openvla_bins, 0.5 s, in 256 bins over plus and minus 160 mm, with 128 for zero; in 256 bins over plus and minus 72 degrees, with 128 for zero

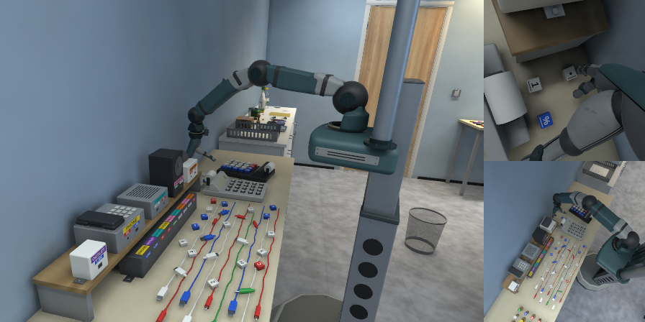R -181 21 1421, 52 73 45, -81 59 -4, 96, tips 26 -10 124, 25 139 102, 4 113 124. Base. Camera 1373, 5 -95 -32

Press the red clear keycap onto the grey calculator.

111 142 89 125 170 147 255 128 128 128 128 128 128 128 128 128 128 128 128
